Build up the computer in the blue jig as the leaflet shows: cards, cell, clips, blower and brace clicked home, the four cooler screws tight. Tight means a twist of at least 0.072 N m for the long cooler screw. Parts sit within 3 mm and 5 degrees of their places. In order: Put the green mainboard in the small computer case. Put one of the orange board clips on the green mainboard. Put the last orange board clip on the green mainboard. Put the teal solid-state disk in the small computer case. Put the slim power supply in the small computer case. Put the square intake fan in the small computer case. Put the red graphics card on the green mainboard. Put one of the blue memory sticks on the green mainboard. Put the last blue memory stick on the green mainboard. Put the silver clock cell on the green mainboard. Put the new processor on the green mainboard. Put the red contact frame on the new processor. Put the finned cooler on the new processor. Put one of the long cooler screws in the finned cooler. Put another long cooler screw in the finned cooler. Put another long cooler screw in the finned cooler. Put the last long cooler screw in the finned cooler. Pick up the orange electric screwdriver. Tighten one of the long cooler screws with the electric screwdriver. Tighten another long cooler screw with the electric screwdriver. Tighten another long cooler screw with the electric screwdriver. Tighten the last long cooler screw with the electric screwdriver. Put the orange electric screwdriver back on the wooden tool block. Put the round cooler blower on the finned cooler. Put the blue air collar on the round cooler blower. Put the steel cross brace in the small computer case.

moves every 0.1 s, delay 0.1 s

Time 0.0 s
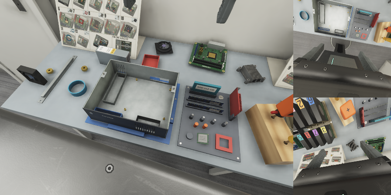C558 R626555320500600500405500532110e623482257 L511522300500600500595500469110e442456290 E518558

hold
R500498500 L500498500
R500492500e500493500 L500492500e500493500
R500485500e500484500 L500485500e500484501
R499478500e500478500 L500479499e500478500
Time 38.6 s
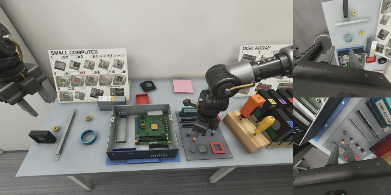C547 R558642329500600500550500587023e607537323 L420585322500600501533500595044e374499283 E497547

R500514500
R500505501501500500500
hold
hold
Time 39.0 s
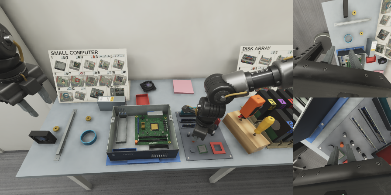C547 R558650329500600500547500588023e609546323 L420585322500600501533500595044e374499284 E497547

hold
hold
R500502499
R500506499
R500512499
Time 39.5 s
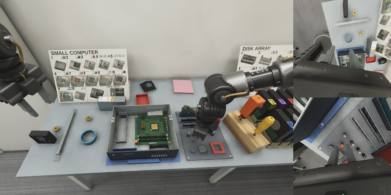C547 R558650329500600500547500588023e609547323 L420585322500600501533500595044e374499284 E497547

R500515499
R500513499
R499508500
R499504500
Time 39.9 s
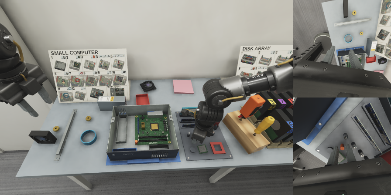C547 R558655329500600500547500588023e608550323 L420585322500600501533500595044e374499284 E497547

R500501500
hold
R500500500500500500477
R500500500
hold
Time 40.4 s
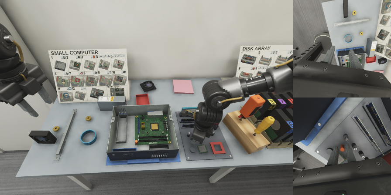C547 R558656329500600500547500588023e608551323 L420585322500600501533500595044e374499284 E497547

hold
hold
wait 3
R500496500
R500491500
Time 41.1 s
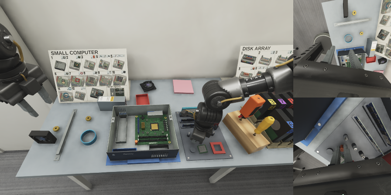C547 R558656329500600500547500588011e608551323 L420585322500600501533500595044e374499284 E497547

R499481501500499500500
R496472504500498500500
R489464511500495500500
R483461518499492500500e483468505
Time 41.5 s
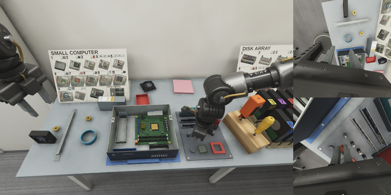C547 R558649330500600501545500589011e608546323 L420585322500600501533500595044e374499284 E497547

R478460523499489499500
R475462527500488499500
R471468530500486500500
R469476533500485500500
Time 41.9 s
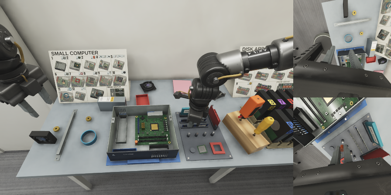C547 R549633339500600500532500595011e600533325 L420586322500600501533500595044e374499284 E497547

R467488536500484500500
R467501535501484500500
R469513533501485501500
R474522528501487501500
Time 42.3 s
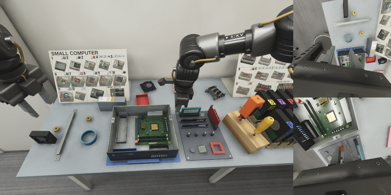C547 R535627354500600500509500600011e584530330 L420586322500600501533500595044e374499284 E497547

R484531518501492500500
R494538508501496500500
R500539502
R501536500
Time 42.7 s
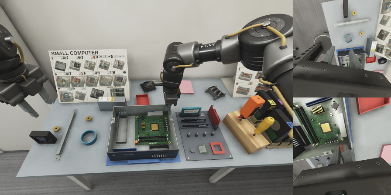C547 R528641362500600500496500600011e572542333 L420586322500600501533500595044e374499284 E497547

R501525500
R500513500
hold
R500501499
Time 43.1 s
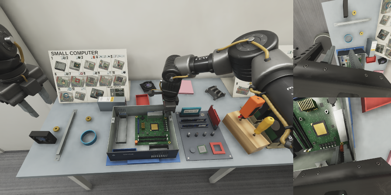C547 R528650362500600500496500600011e571547333 L420586322500600501533500595044e374499284 E497547

hold
hold
hold
R500502500
R500505499
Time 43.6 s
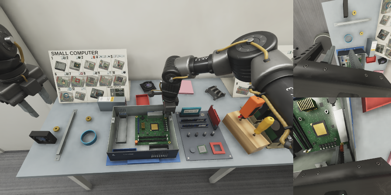C547 R528650362500600500496500600011e571547333 L420586322500600501533500595044e374499284 E497547

R500508499
R500508500
R500507500
R500505500
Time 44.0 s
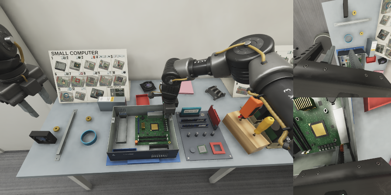C547 R528653362500600500496500600011e570549333 L420586322500600501533500595044e374499284 E497547

hold
hold
R500505500
R500508500
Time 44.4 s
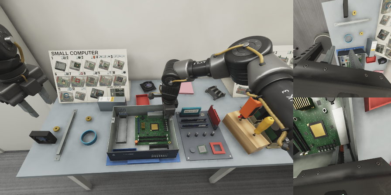C547 R528654362500600501496499600011e570550333 L420586322500600501533500595044e374499284 E497547

R500512500
R500515500499500500500
hold
hold
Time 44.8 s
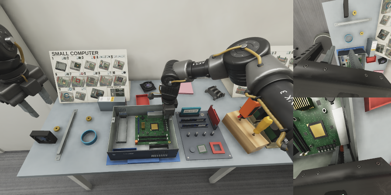C547 R528655364500600501496499600011e570551334 L420586322500600501533499595044e374499285 E497547

R501510500
R501506500
R501502500
R501498500
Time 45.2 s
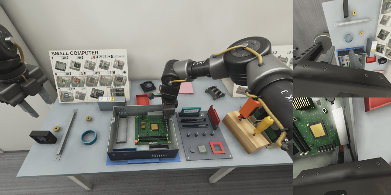C547 R528654362500600500496500600011e570551333 L420586322500600501533500595044e374499284 E497547

hold
R500497500
hold
hold
R500497500500500500510
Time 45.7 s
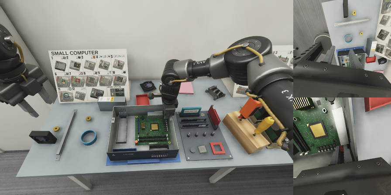C547 R528654362500600500496500600011e570550333 L420586322500600500533500595044e374499284 E497547

R500497500500500500508
hold
hold
hold
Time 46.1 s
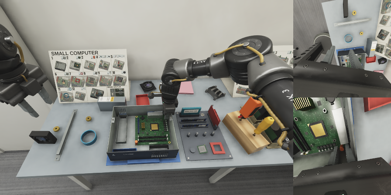C547 R528654363500600500496500600019e570550333 L420586322500600501533500595044e374499284 E497547

R500497500
R500491499
R500478499
R501465500e504471498
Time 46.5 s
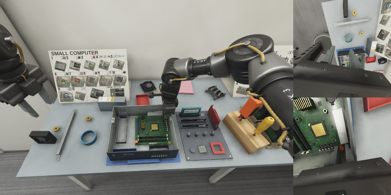C547 R528651362500600500496500600019e571547333 L420586322500600500533500595044e374499284 E497547

R502458500500502500500e505467497 Le501499498
R503459500500506500505
R506467501500518500500
R512481501499531500500
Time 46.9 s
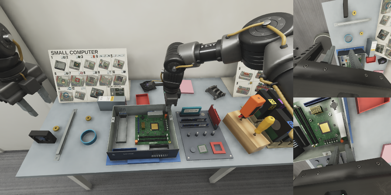C547 R529634363500600500503500600019e575534332 L420585322500600501533500595044e374498284 E497547

R515489503499540500500
R517493503500544500500
R518495503500547499500
R517496502500547500500
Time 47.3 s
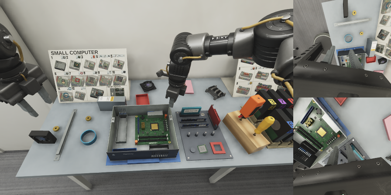C547 R535629363500600500558500581024e582536331 L420585322500600500533500595044e374498283 E497547

R516497502500547500500e512500498
R517498503500546500500e512496497
R517498503500546500500e513499497
R517499502500546500500e512499497
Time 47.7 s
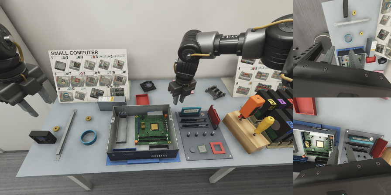C547 R542628365500600500597500526024e588536330 L420586322500600501533500595044e374498283 E497547

R517500502500547500500e511499497
R518500503500546500500e512502497
R517501503500546500500e511500497
R517502503500547500500e511501497
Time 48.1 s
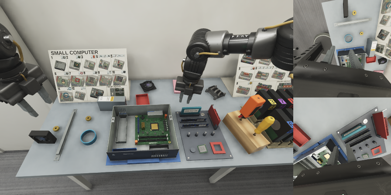C547 R549627365500600500594500467024e592536329 L420585322500600501533500595044e374498283 E497547

R517503502500547500500e512505497
R518505502500547500500e511504497
R516506502500544500500e508505498
R514509502500540500500e509510498
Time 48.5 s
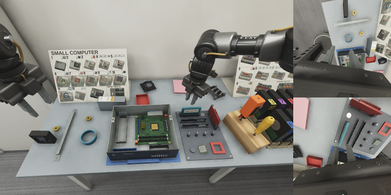C547 R556629366500600500551500414024e597537327 L420585322500600501533500595044e374498283 E497547

R511516501500531500500e507514499
R507520501500520500500
R504517501500509500500
R501512500
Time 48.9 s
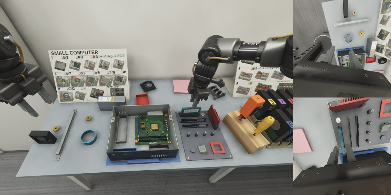C547 R561636367500600500506500400024e600543327 L420585322500600501533500595044e374498283 E497547

hold
R500501499
hold
hold
